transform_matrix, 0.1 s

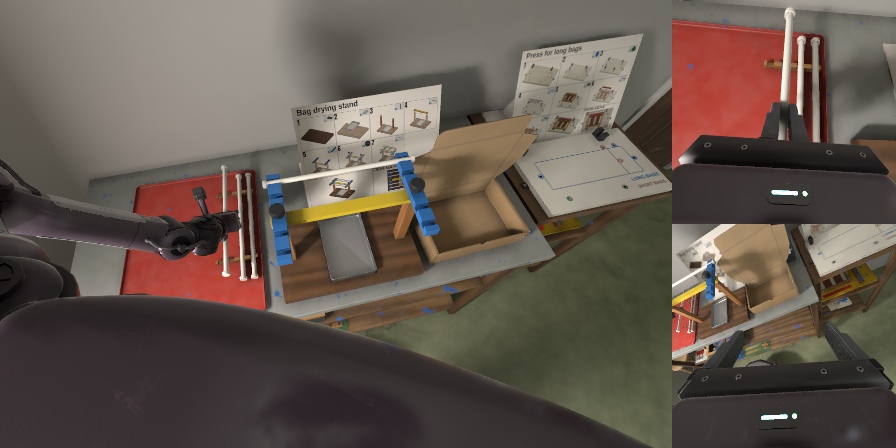R 320 -524 404, 64 42 -64, 33 -91 -26, 110. L 450 452 72, 62 33 -71, 47 -88 0, 11. Base. Head 17 60. Camera 116 19 806, 47 15 -87, 30 -96 0
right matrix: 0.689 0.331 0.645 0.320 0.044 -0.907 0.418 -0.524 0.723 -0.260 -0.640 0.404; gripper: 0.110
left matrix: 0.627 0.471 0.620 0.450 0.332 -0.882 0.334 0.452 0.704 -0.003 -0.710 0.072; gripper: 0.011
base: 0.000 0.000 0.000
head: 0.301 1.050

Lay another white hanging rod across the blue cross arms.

right matrix: 0.688 0.331 0.646 0.320 0.044 -0.907 0.418 -0.525 0.724 -0.259 -0.639 0.404
left matrix: 0.643 0.447 0.622 0.451 0.317 -0.894 0.316 0.450 0.698 -0.006 -0.716 0.083; gripper: 0.000
head: 0.300 1.050
